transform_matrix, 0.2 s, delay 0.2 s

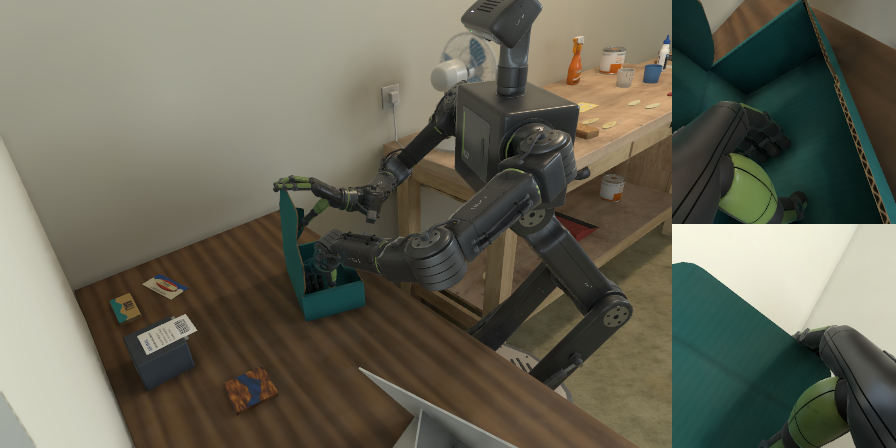R 555 -44 230, 94 13 -33, 32 5 95, 96, tips 15 -12 123, 21 118 118, 4 107 125, -13 110 120, -28 106 101. L 495 33 17, 0 -1 -100, -39 92 -1, 45, tips 15 -19 123, 21 -80 125, 4 -78 125, -12 -80 122, -27 -82 110. Base. Camera 520 1039 778, -6 -87 -49, -99 12 -10
right matrix: -0.142 0.322 0.936 0.555 0.990 0.048 0.133 -0.044 -0.002 0.945 -0.326 0.230; gripper: 0.096; thumb: 0.015 -0.012 0.123; index: 0.021 0.118 0.118; middle: 0.004 0.107 0.125; ring: -0.013 0.110 0.120; little: -0.028 0.106 0.101
left matrix: -0.923 -0.385 0.002 0.495 -0.385 0.923 -0.009 0.033 0.001 -0.009 -1.000 0.017; gripper: 0.045; thumb: 0.015 -0.019 0.123; index: 0.021 -0.080 0.125; middle: 0.004 -0.078 0.125; ring: -0.012 -0.080 0.122; little: -0.027 -0.082 0.110
base: 0.000 0.000 0.000

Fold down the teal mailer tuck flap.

right matrix: -0.144 0.480 0.865 0.519 0.990 0.077 0.122 -0.050 -0.008 0.874 -0.486 0.193; gripper: 0.094; index: 0.020 0.090 0.128; ring: -0.013 0.105 0.122; little: -0.028 0.104 0.102
left matrix: -0.923 -0.383 -0.017 0.491 -0.384 0.923 0.017 0.038 0.009 0.022 -1.000 -0.004; gripper: 0.050; thumb: 0.016 -0.015 0.124; index: 0.021 -0.080 0.126; ring: -0.012 -0.081 0.121
